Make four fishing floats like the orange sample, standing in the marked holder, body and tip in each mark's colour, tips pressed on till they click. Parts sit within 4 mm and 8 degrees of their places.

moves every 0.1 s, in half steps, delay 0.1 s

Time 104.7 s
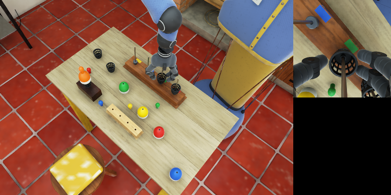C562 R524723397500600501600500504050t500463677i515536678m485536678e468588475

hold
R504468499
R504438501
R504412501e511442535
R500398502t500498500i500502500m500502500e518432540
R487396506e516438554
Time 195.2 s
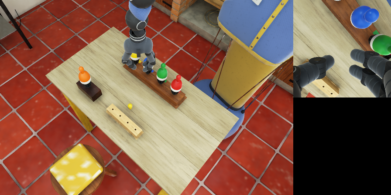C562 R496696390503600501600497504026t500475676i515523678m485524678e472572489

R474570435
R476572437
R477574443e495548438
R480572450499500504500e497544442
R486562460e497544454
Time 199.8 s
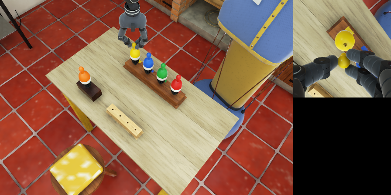C562 R490693424500600499600500505012t500482677i515516678m485516678e476575526

R503500510
hold
hold
R504498499
R502500500
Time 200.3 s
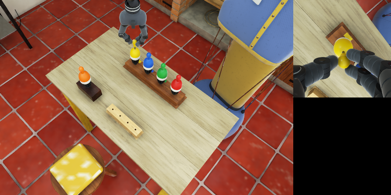C562 R490693428500600500600500504012t500482677i515516678m485516678e477575529

R502504500
R504504499
R504504499
R504506499
R504506499
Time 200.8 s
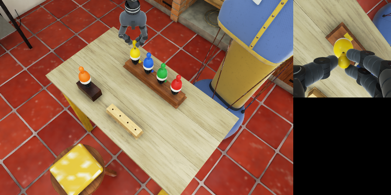C562 R490695428500600500600500504012t500482677i515516678m485516678e476576529

R504506499
R502504500
R502502500
hold
hold
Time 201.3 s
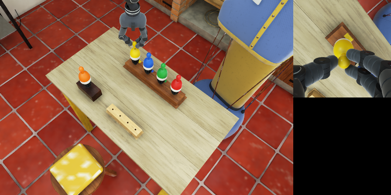C562 R490697428500600500600500504011t500482677i515516678m485516678e476577528

R504504499t500508497i500495498m500494498
R504508499t500514494i500491496m500490496
R502510500t500518492i500488495m500487495
R502512500
R502512502
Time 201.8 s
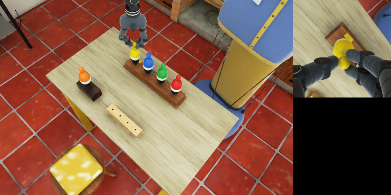C562 R490698427500600500600500504009t500483676i515515677m485515678e475578528

R502512502
R504504499
R504496499
R504490499e503494506
R504488499
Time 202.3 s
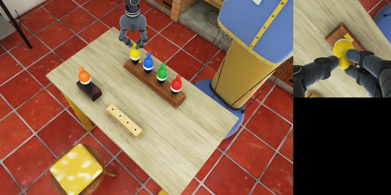C562 R490699428500600500600500504009t500484676i515515677m485515678e475579528

R504488499
hold
hold
hold
R502502500
R502504500t500512495i500491496m500490496
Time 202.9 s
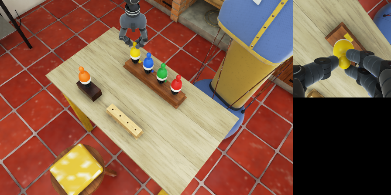C562 R490698428500600500600500504009t500484676i515515677m485515678e476577528

R504502499t500504499i500497499m500497499
R504498499t500499500i500501500m500501500
Rt500498500i500502500m500502500
Rt500497500i500503500m500503500
Ri500503500m500503500
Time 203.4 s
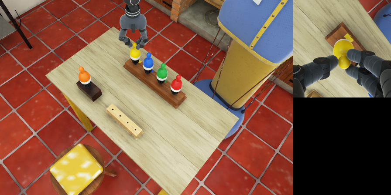C562 R490699428500600500600500504013t500481676i515517678m485517678e475578528

hold
Rt500499500m500502500
Rt500498500i500501500
Ri500501500
hold
Ri500501500
hold
R504494499
R504476499
R499456496t500495500i500504500m500505500
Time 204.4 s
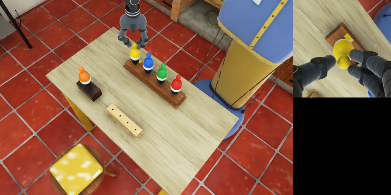C562 R490698428500600500600500504021t500478676i515521678m485521678e476578528

R487438482t500487500i500513500m500513500
R475428467t500487500i500513500m500513500e510464484
R467430458t500491500e508460474
R467438456m500504500e512452470
R470450464e516446471
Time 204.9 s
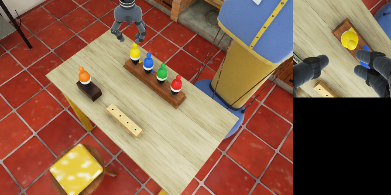C562 R485683422500600500600500504047t500464676i515534678m485534678e478569525

R478460473i500501500e513460478
R487472482
R492484489
R497492494
hold
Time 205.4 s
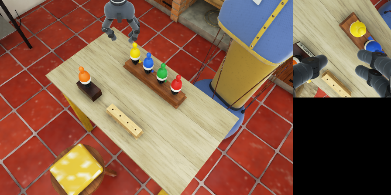C562 R478674415501600500600499504049t500463676i515535678m485535678e481560520

hold
hold
hold
hold
hold
